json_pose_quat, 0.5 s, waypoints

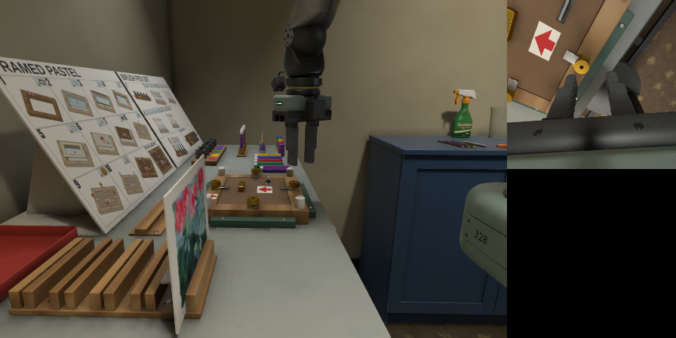R 313 -309 89, -1 0 -100, -82 -57 0, 33. Base. Camera 392 326 219, 2 -97 -23, -100 -2 0
{"arm": {"position": [0.313, -0.309, 0.089], "rotation": [0.001, -0.887, 0.462, 0.003], "gripper": 0.033}, "base": [0.000, 0.000, 0.000]}

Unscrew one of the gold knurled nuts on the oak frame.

{"arm": {"position": [0.324, -0.305, 0.079], "rotation": [-0.001, -0.829, 0.559, -0.001]}, "base": [0.000, 0.001, 0.000]}
